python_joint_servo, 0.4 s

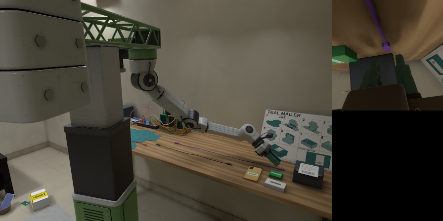R joints 41 44 55 43 -77 -37 -124, 510 -685 43, -24 -73 -64, 95 -31 0, 26. Torso joints 489. Base. Camera -709 -439 626, 92 29 -25, 29 -96 -3
arm.servo_j([0.724, 0.766, 0.952, 0.753, -1.344, -0.654, -2.157])
arm.gripper.move(0.026)
torso.move(0.489)
base.move(0.000, 0.000, 0.000)

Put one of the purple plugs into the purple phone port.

arm.servo_j([0.853, 0.784, 0.851, 0.544, -1.481, -0.611, -1.945])
